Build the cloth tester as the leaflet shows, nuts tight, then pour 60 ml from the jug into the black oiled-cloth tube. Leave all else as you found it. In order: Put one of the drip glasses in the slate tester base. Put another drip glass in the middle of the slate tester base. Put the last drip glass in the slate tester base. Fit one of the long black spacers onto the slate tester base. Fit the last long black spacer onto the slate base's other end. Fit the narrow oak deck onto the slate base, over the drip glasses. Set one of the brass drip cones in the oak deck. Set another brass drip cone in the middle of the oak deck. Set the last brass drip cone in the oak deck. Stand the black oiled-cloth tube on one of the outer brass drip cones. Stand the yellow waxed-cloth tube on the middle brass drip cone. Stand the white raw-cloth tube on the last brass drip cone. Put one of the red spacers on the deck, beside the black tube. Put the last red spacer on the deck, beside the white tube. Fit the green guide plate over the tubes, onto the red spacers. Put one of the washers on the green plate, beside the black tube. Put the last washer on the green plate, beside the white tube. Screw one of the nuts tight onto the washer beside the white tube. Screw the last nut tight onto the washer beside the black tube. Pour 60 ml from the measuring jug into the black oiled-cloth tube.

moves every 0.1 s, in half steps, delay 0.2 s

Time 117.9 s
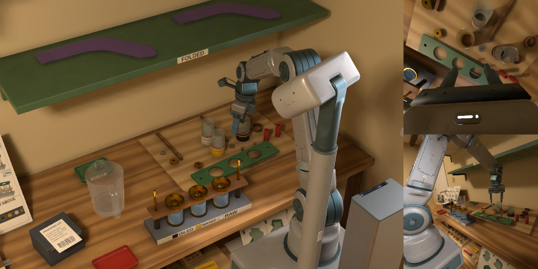C537 R527799660486599506542501591063e562696584

R523512587505534503500
R518510574505528503500
R513510553503520504500
R510508535502514502500
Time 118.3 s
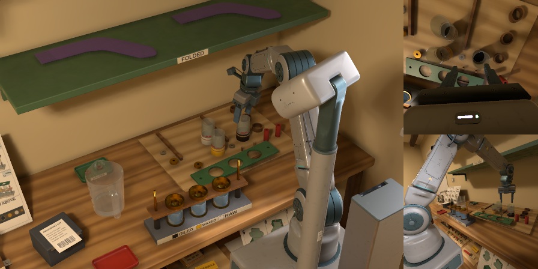C537 R532801680485598512564501577063e561705596

R505506517
hold
hold
R500498498
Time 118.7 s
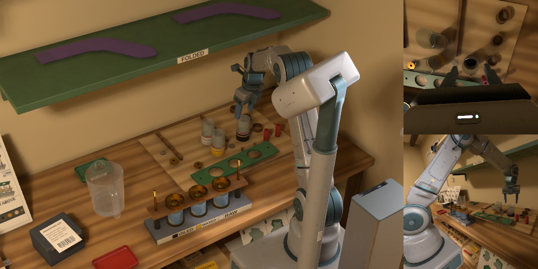C537 R533802684485598514569500572063e560707599

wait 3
R500514500
R500530500
R500546498
R498548498
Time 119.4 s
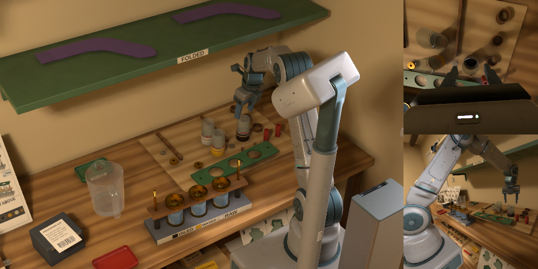C537 R533804684485598514569500573063e560708600

R498540498
R500526500
hold
hold
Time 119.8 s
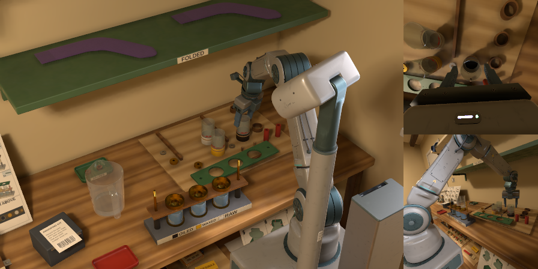C537 R533812684485598514569500572063e560710603

R500500500
R500500500500500500484
hold
hold
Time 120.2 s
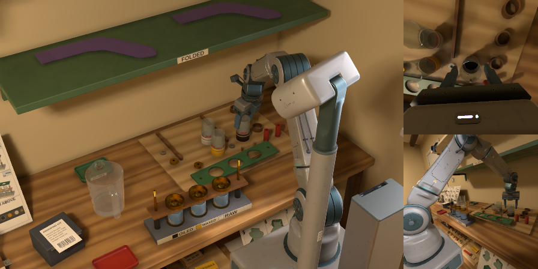C537 R533813684485598514569500572055e560710603

R500500500500500500496
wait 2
R499482496
R496462488
R489448459
R480450428
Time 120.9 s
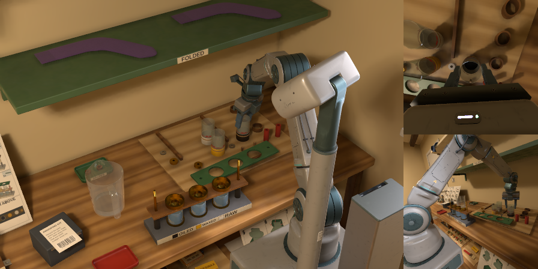C537 R533812684485598514569500572049e560710603

R472456403
R466462396500498500500
R462466393
R460468393
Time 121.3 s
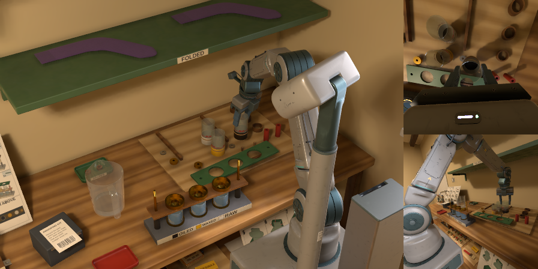C537 R530803672485598514569500572049e560701591

R458468392
R456470394
R452470396500498500500
R449470399
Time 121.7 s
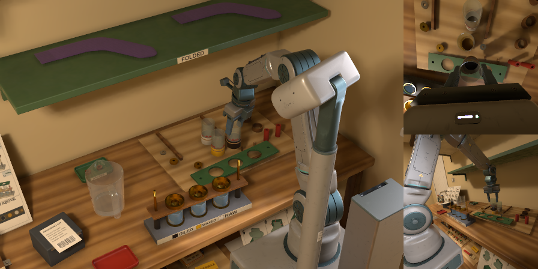C537 R521796647485598514568500573049e561691570

R445470400
R443470400
R441470400498498500500
R437470403
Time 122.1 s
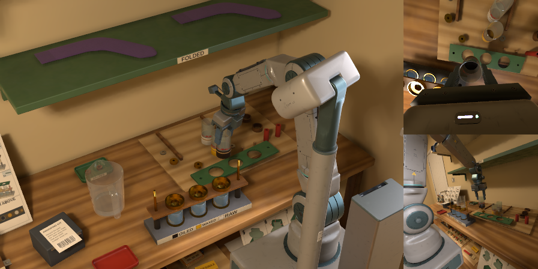C537 R510790627485598515568500573049e564687556

R434474406
R432476408
R428480409
R426486409
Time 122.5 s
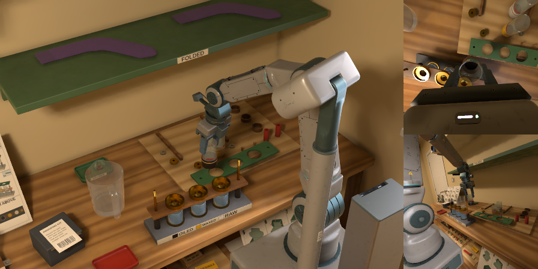C537 R498784608485598514567500574049e566686549

R422496410500498500500
R423502414
R426506423
R436508434
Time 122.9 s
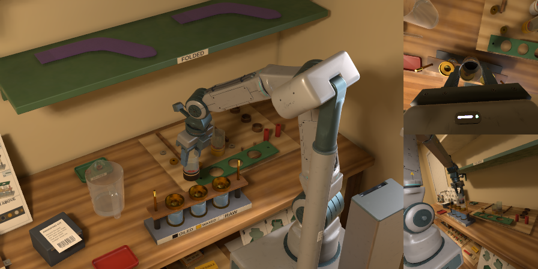C537 R483782589485598514567499574049e562686548

R452510453
R469508471
R486504488
hold
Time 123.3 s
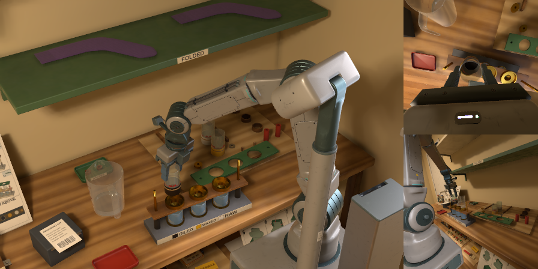C537 R472784578485598514567499574049e557687550

R500500500
hold
hold
hold
hold
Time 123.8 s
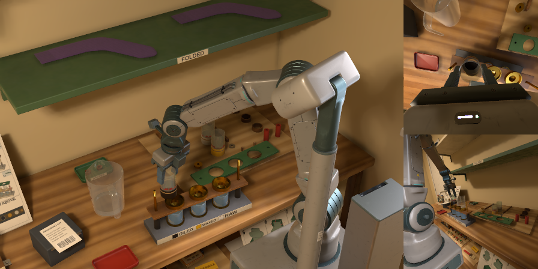C537 R470784576485598514567500575049e555688550

R511502492
R520504485498498500500
R525506480
R520508485
R511516490
R503520495
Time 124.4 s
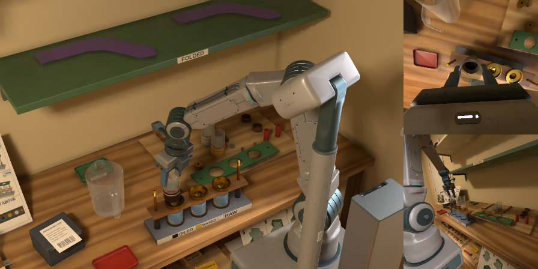C537 R474785574484598513566500575049e558687548

R502522500
R500520502
R500512500
hold
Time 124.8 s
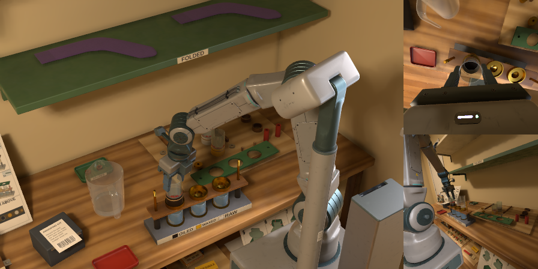C537 R474789573485598513566500575049e557687549

hold
hold
hold
R500500500
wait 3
R500500500500500500510
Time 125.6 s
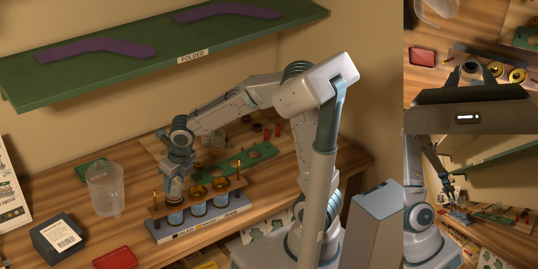C537 R474790573484598513566500575049e557687549

hold
hold
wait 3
R500480500
R502458502
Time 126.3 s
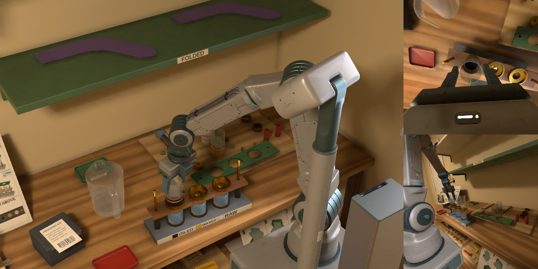C537 R474790573484598513566500575059e557687549

R511434506
R525428514
R552444532
R579468550500502500500
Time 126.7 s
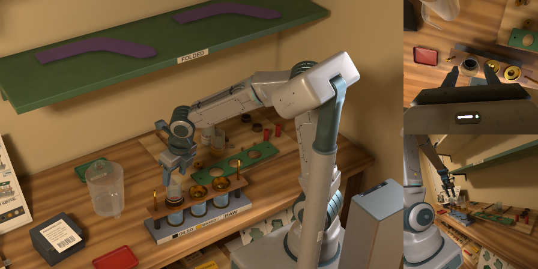C537 R476781573484598513566500575059e560686547

R594494567
R595508573500502500503
R588520581
R581526586
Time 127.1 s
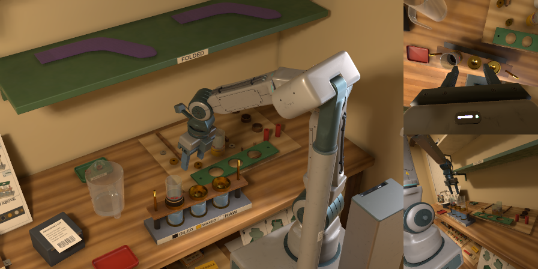C537 R491776584484598513567501575059e572685541

R572528593
R563530599502502498500
R552530607
R543530610
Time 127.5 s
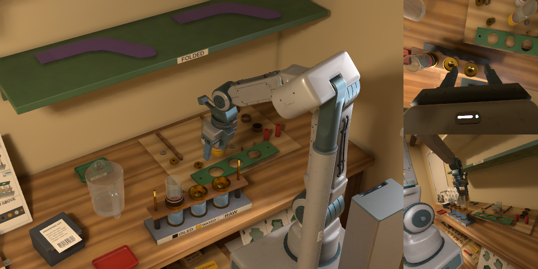C537 R507781601484598513567501574062e575685540

R531530612500502500500
R519530616
R507530616
R499532618502502500500
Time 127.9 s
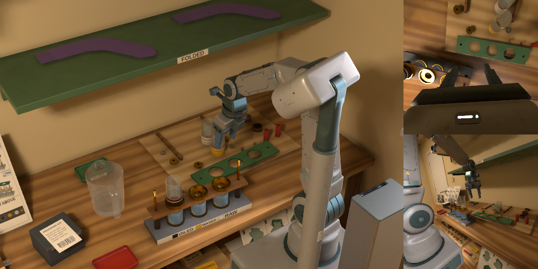C537 R515787626485598513568501574062e565687555

R489532615
R482534612
R478538601
R477540583
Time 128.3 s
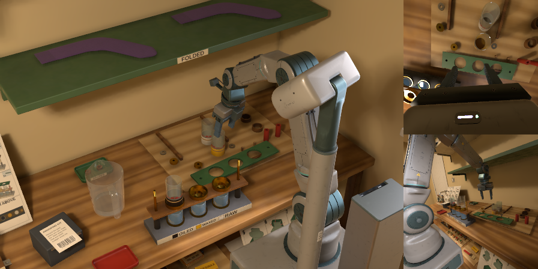C537 R514793647485598514568500573062e558691569

R483536554
R489530528
R496518511
R498506502
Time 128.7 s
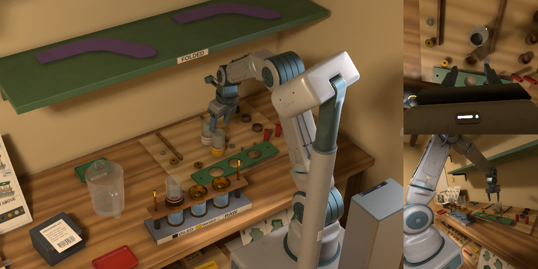C537 R510801662485598514568500573062e550700585

hold
hold
hold
hold
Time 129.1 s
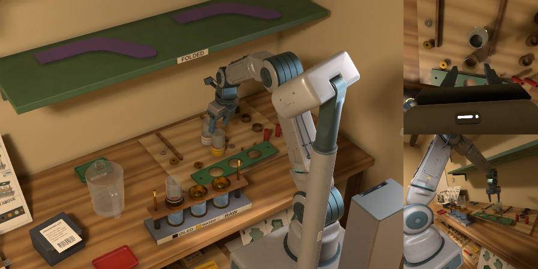C537 R510802662485598514568500573062e550700586

R498516500500502500500
R498532500
R498546500
R500546500
R500538500
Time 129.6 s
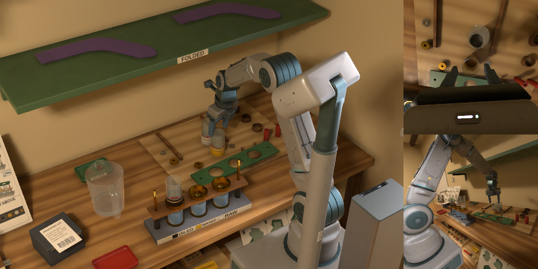C537 R509806663485598514569500572062e549701587

R500528500
hold
hold
R500500500
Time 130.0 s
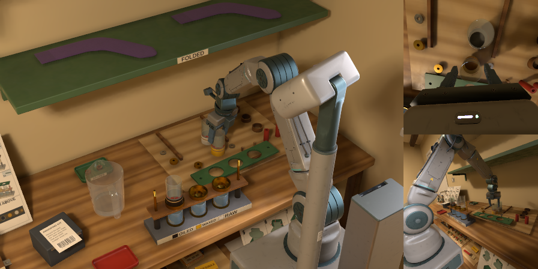C537 R509813663485598514569500572062e548704590

R500500500500500500484
hold
hold
hold
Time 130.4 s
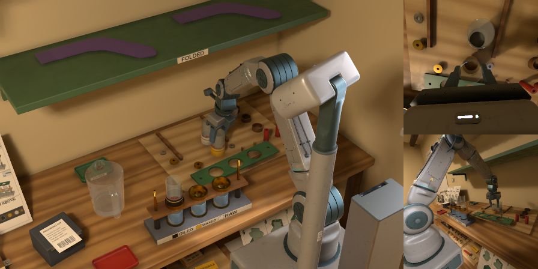C537 R509813663485598514569500572049e548704590

R500500500500500500495
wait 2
R499480496
R496460488
R489442459
R482440428
R474444405
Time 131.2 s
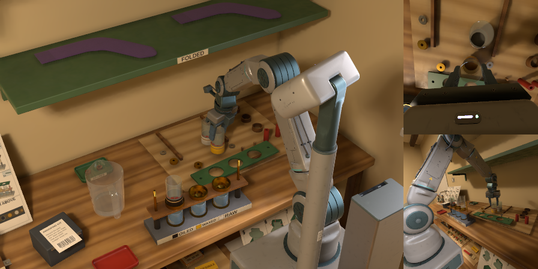C537 R508807660485598514569500572049e549701586

R471450397500502500500
R470456393
R470456393
R472456391
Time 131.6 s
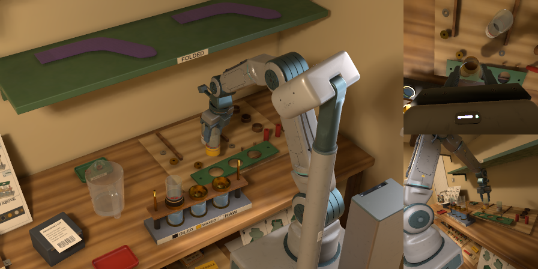C537 R503797640485598515570500572049e553692569

R470458393
R470460392
R470462392
R469466390500502500500
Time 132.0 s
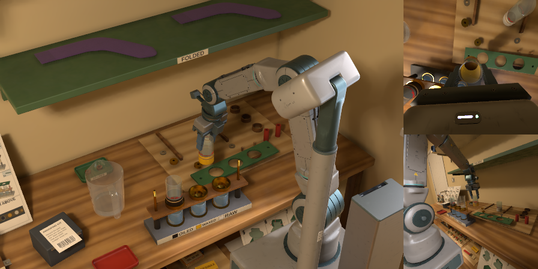C537 R498789621485598515570500572049e558688558

R469472390
R471484397
R475496411498500500500
R481506436
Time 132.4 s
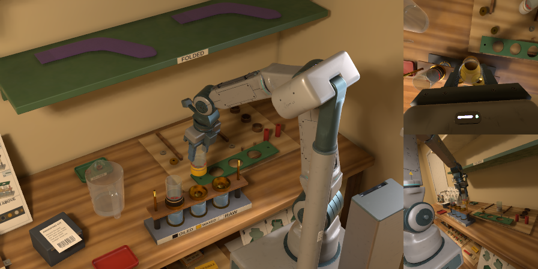C537 R491783596485598516571499571049e566685546

R489510459
R495506481
hold
hold
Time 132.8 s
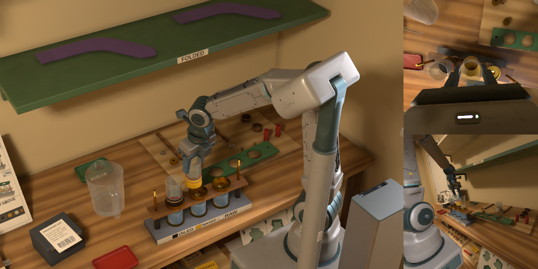C537 R489784587485598515571500571049e567685545

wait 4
R509502492
R517504483
R521506478
R517508481
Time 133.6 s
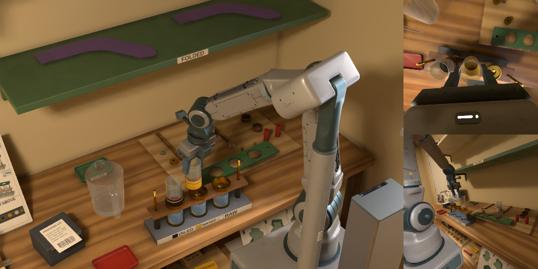C537 R489784586485598515571500571049e567685544

R511516490
R504520497
R500522500
R500520500
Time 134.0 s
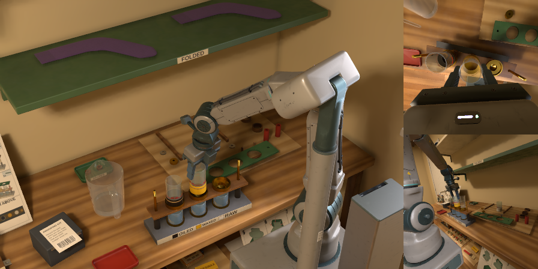C537 R492786582485598515570500571049e570685543

hold
hold
hold
R500500500
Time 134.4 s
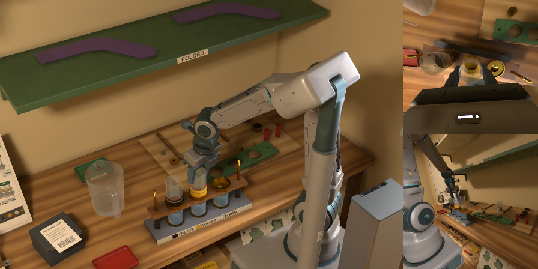C537 R492790582485598515571500571049e568685544

hold
hold
R500500500500500500510
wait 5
R500482502
R500460502
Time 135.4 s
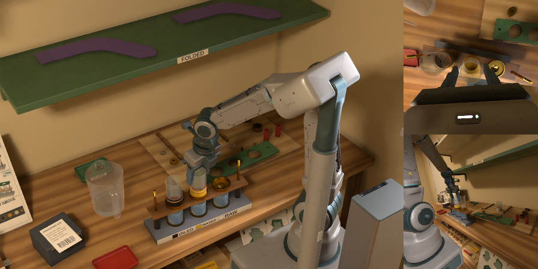C537 R492790582485598515571500571059e568685544

R501438508
R501430520
R504442550502502502500
R507464580503502504500
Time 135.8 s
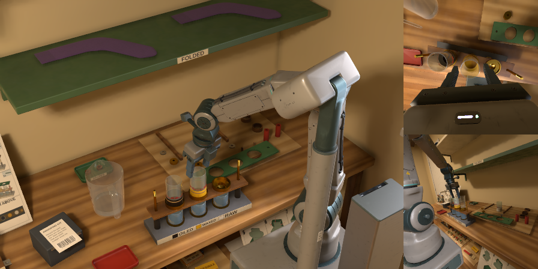C537 R492782583485598515571500571059e571685542

R509490602505502505500
R508506610505502505503
R508520610505504505500
R510526610507504505500
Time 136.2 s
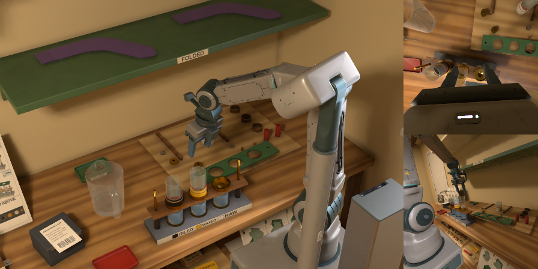C537 R494776600483597517571500570060e571685543

R510532610
R510532610507502505500
R510534608505502505500
R510534608507504505500
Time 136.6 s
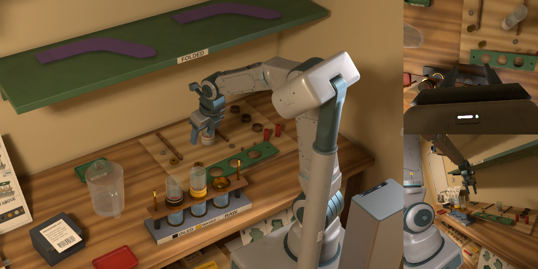C537 R495782624480596521573500569062e561687554

R510534608507504505500
R508534608
R510532608505502505500
R510532608507502505500
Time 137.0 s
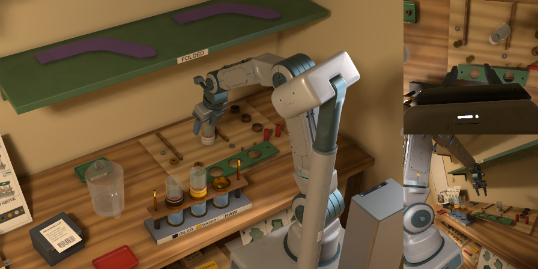C537 R497788643478594525574500567062e555690564

R510530606507504505500e475536569
R509530604507504505500e477540569
R508534594
R509534578505502503500
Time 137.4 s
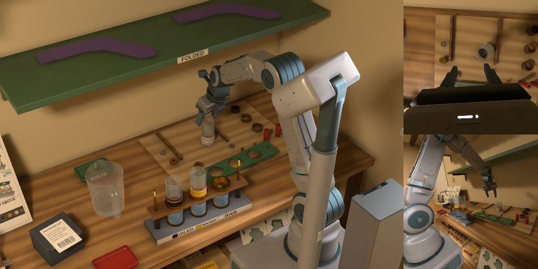C537 R499794665475593528575500566062e550697578

R504530550
R502524526
R499514508
hold
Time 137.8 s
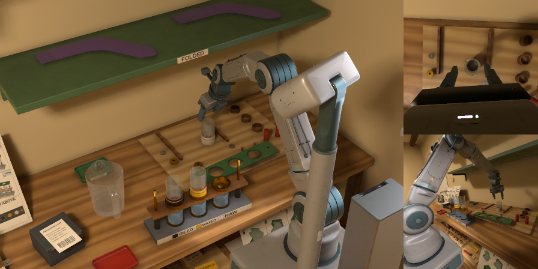C537 R500801679474592530576500565062e547704590

hold
hold
hold
R500516502
R500532502
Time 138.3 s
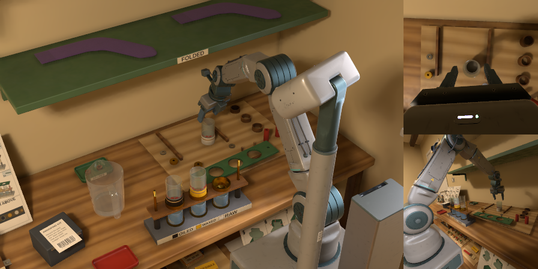C537 R500802679474592531576500565062e547705592

R500546502
R500548500
R500540500
R500528500
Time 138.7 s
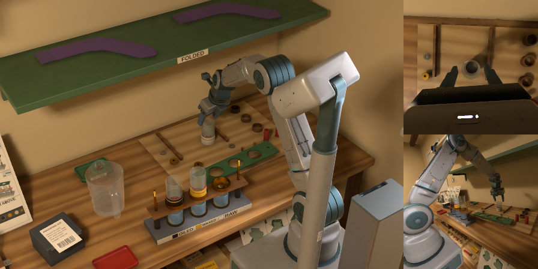C537 R500808680474592531576500565062e546708595

R500514500
hold
R500500500
R500498500500500502484
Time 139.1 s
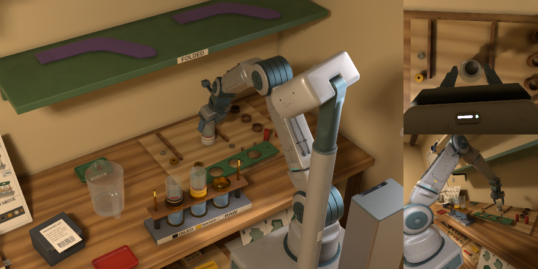C537 R500813680474592531576500565062e545709596

hold
hold
R500500500500500500496
hold
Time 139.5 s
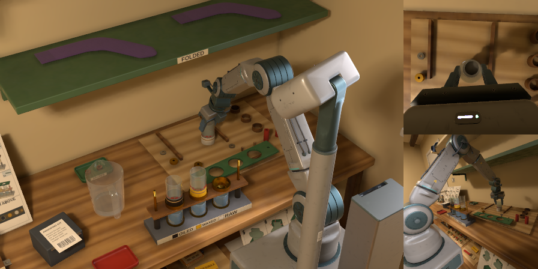C537 R500813680473591531576500565049e546709597

hold
R500482498
R501464492
R502448465
R506446436
R506448412
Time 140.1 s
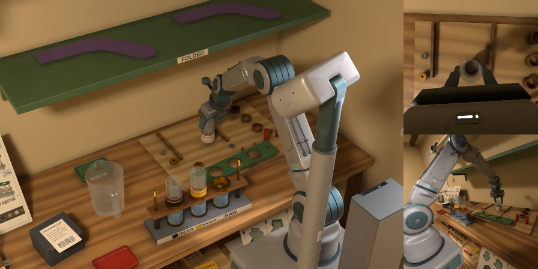C537 R500809679473591531576501565049e546708595

R508456401
R507462395
R509462395500500498500
R509462395
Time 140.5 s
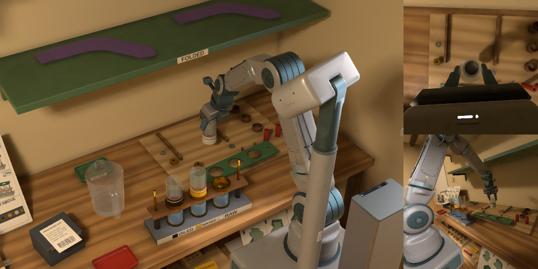C537 R502799658473591531576500565049e552695576

R507464395
R507464395500502500500
R507464395
R508466393
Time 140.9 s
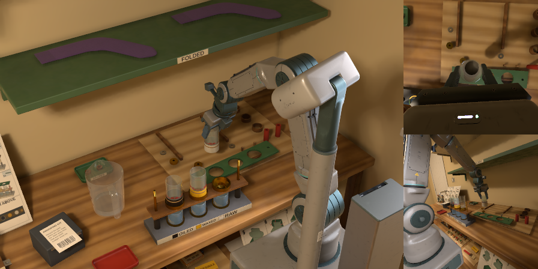C537 R503791637474591532577500564049e560688559

R508468393
R507472393
R507478395
R506488404
